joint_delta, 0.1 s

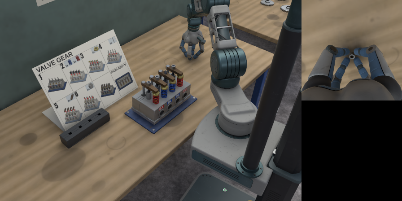R joints 46 -1 46 84 0 50 -61, 500 -439 18, 0 0 -100, 96 28 0, 24, tips 0 -22 157, 22 0 157, 0 22 157, -22 0 157. Torso joints 586. Base. Camera -172 883 996, 43 -61 -67, -82 -58 -1

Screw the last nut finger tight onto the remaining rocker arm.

R500500500500500500500492t500505500i496500500m500496500r504500500 B500500500
